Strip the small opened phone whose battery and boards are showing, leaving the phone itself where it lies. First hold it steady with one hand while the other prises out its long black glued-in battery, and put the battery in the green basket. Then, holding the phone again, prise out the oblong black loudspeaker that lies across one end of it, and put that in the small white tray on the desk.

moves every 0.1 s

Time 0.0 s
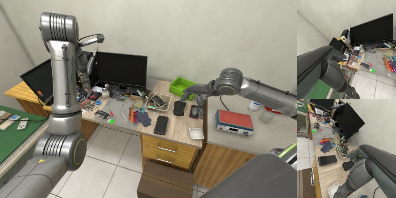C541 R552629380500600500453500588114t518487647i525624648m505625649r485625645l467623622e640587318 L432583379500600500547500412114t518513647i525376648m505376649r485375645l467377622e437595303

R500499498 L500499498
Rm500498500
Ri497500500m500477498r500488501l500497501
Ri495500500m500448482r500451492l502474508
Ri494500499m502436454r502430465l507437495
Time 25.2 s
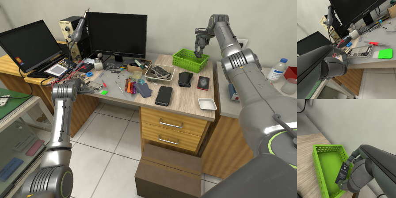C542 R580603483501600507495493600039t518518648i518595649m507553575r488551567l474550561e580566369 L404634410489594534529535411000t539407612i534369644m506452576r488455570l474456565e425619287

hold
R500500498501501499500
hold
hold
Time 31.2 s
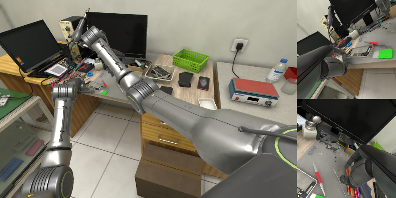C541 R448610431501600497544503590013t518533648i518577649m508552588r488548579l474547571e493586351 L405634410489594534529535411000t539407612i534369645m506452576r488455570l474456565e426619288

R442518473503504501500
R452520476
R464522481502502501500
R479522488
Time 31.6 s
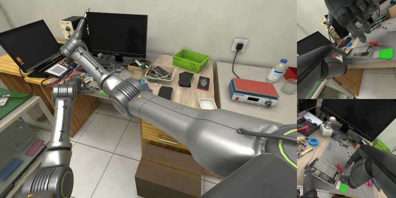C541 R430617423501600499548501588013t518533648i518577649m508552588r488548579l474547571e481581343 L405634410489594534529535411000t539407612i535369644m506452576r488455570l474456565e426619288

R489519493
R496513496 Li499505502
hold
hold
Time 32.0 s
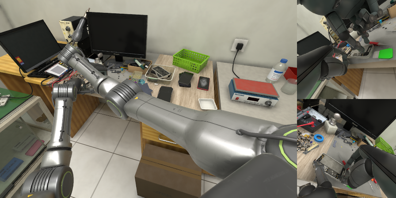C541 R427623422500600499548500588013t518533648i518577649m508552588r488548579l474547571e479581341 L405634410489594534529535411000t539407612i535369644m506452576r488455570l474456565e426619288

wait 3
Li499505501
R502499500
hold
hold
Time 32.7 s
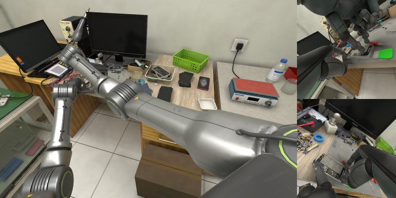C541 R427623422500600499548501588013t518533648i518577649m508552588r488548579l474547571e479581341 L405635410489594534529535411000t539407612i534369644m506452576r488455570l474456565e426619288

Li499505502
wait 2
R501501499501500500500
R502503499502500499500
R502505499
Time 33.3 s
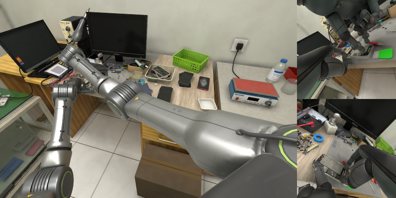C541 R427623422500600500548500588013t518533648i518577649m508552588r488548579l474547571e480582341 L405634410489594534529535411000t539407612i534369644m506452576r488455570l474456565e426619288

R501505499
R501505499
R501504498
R501504498
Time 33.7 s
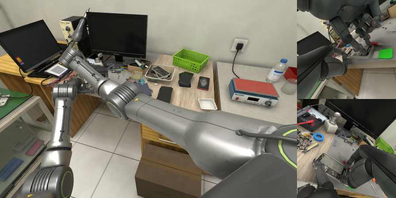C541 R427625422501600501548499588013t518533648i518577649m508552588r488548579l474547571e479582341 L405634410489594534529535411000t539407612i534369644m506452576r488455570l474456565e426619288

R501504498 Li499505502
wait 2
Rt500503500i500499500
Rt500505500i500496500
Rt501505499m500500499r500500499l501500499
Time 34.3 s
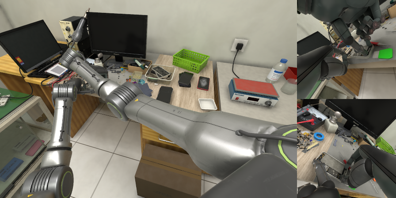C541 R427626422501600501548499588012t518535648i518577649m508552588r488548579l474547571e479583341 L405634410489594534529535411000t539407612i534369644m506452576r488455570l474456565e426619288

Rt501508498i501493498m500500496r500500497l501500497
Rt501510497i501491497r500500496
Rm500500496l501500497
Rm500500496r500500496l501501497
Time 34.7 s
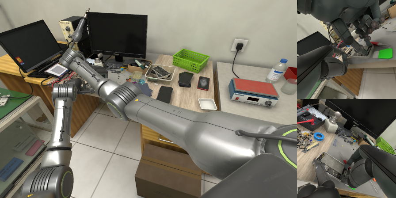C541 R427626422501600501548499588012t518535648i518576649m508552585r489548576l475547568e479583341 L405634410489594534529535411000t539407612i534369644m506452576r488455570l474456565e426619288

Rm500500496l501501497 Li499504502
Rm500500496r500500497l500500497
Rm500500496r500501497l500500497
Li500505502
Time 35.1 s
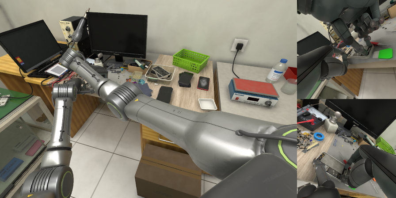C541 R427626422501600501548499588012t518535648i518576649m508552580r489547572l475547565e479583341 L405634410489594534529535411000t539407612i534369645m506452576r488455570l474456565e426619288

Rt501514496i502487496m500500497r499501497l500501497
R501500499t501515496i502486496m500501497r499501497 Li500504502
R501499499
R501498499m500501498r500501498l500501499 Li500503501
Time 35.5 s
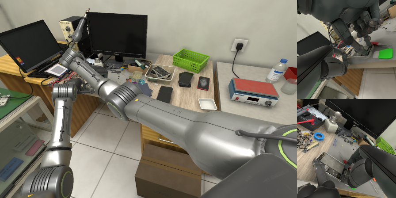C541 R427626422501600501548499588012t517535648i518576649m508553576r488549568l475548561e479582341 L405634410489594534529535411000t539407612i534369645m506452576r488455570l474456565e426619288

R501497499 Li499505502
R501496499
R501494498t502515496r500502499 Li499504501
R501493498 Li499505501
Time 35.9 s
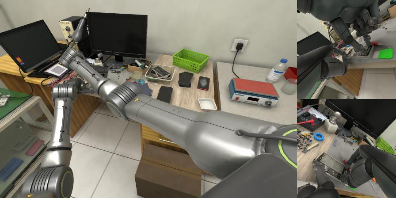C541 R427625422501600501548499588012t517535648i518576649m508554575r488550567l474549561e479582341 L405634410489593534529535411000t539407612i534370645m506452576r488455570l474456565e426619288

R501491498
R502489499 Li500503501
R502489499
R501492499
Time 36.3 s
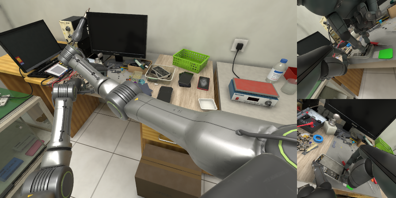C541 R427623422501600501548499588012t518535648i518576649m508554575r488551567l474549561e479582341 L405634410489594534529535411000t539407612i534369645m506452576r488455570l474456565e426619288

hold
hold
hold
R505493499 L500499499
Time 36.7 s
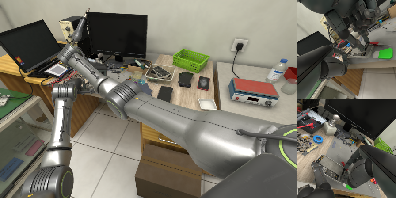C541 R427622422501600501548499588012t518535648i518576649m508554575r488551567l474549561e479581341 L405634410489594534529535411000t539407612i534369644m506452576r488455570l474456565e426619288

R509487500 L500496499i499504501
R517485500500499501500 L501492498
R524487500501498501500 L501487496
R535491498501496501500 L502481493
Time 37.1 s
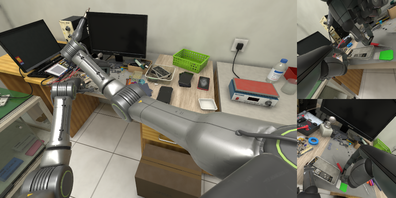C541 R432618422500600502547499588012t518535648i518576649m508554575r488551567l474549561e483586342 L405633410489594533529534411000t539407612i534372645m506452576r488455570l474456565e426618288

R543492497502496501500 L504477490i500498499
R550493496502495502500 L505476486i501497499
R555494495503495502500 L507478482
R559494493503494502500 L506481481
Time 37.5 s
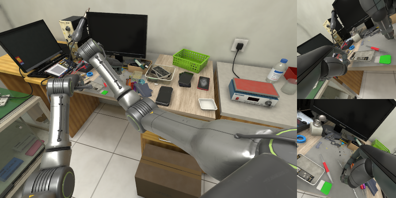C541 R447615422497600505542497591012t518535648i518576649m508554575r488551567l474549561e494601342 L406625406489594533529534411000t539407612i534370644m506452576r488455570l474456565e427619287

R563495491503494501500l500501500 L506486481
R565496490504494501500 L504491485
R566497488504494501500
R566498487505494501500 L501498496
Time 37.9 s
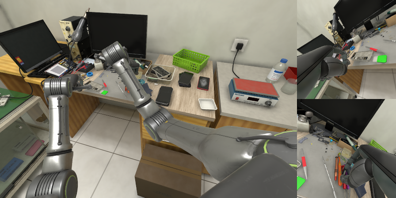C541 R471614418494599510535493593012t518535648i518576649m508554575r488551566l474550561e510616342 L408622401489594533529534411000t539407612i534370644m506452576r488455570l474456565e429621286

R565498486505494501500
R565500485505495501500
R565500484505495501500
R565500482505495501500
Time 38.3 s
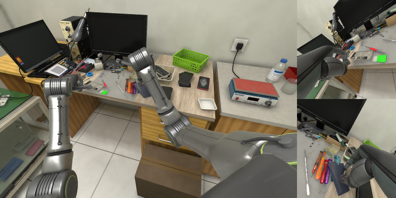C541 R493614414492598517529486595012t518535648i518576649m508554575r488551566l474550561e530626342 L408622401489594532529534411000t539407612i534370644m506452576r488455570l474456565e429621286

R564500481505496500500
R563500480504497500500
R563500479503498500500
R563499479502499501500
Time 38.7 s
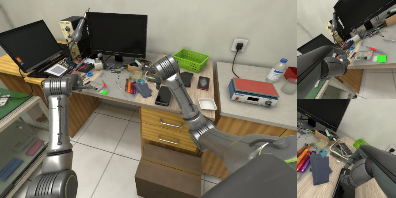C541 R512614409491597521526482595012t518535648i518576649m508554575r488551566l474550561e557630340 L407622401489594532529534411000t539407612i534370644m506452576r488455570l474456565e429621286

R563499479
R563498480498502500500
R562498480496504499500
R562496480494506499500
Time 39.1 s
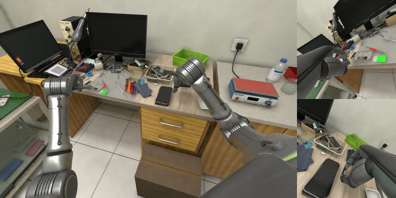C541 R536614401491597521528482594012t518535648i518576649m508554575r488551566l474550561e588624338 L407622401489594532529534411000t539407612i534370644m506452576r488455570l474456565e428621286

R562496480493508499500
R562496479491511498500
R561498478490513498500
R558503478489515497500
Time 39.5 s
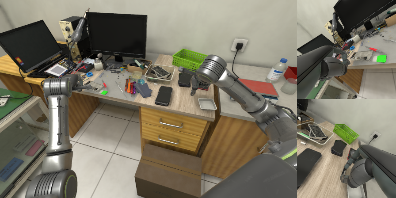C541 R557613394495599513540490591012t518535648i518576649m508554575r488551566l474550561e616606335 L407622401489594532529534411000t539407612i534370644m506452576r488455570l474456565e428621286

R554508478489515497500
R545512481490514497500
R535513484492511498500
R522510489494508499500
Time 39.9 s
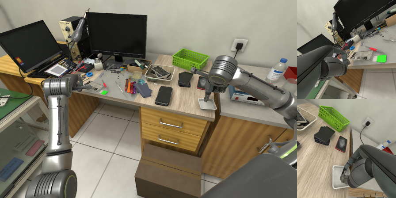C541 R572618387499600502553499585012t518535648i518576649m508554575r488551566l474550561e631591328 L407622401489594532529534411000t539407612i534370644m506452576r488455570l474456565e428621286

R511505494
hold
hold
R500499499500500499500
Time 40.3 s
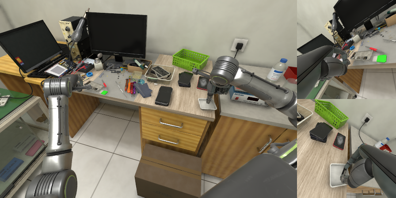C541 R573619386499600500555501583012t518535648i518576649m508554575r488551566l474550561e633589327 L407622401489594532529534411000t539407612i534370644m506452576r488455570l474456565e428621286

hold
hold
hold
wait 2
R498498498
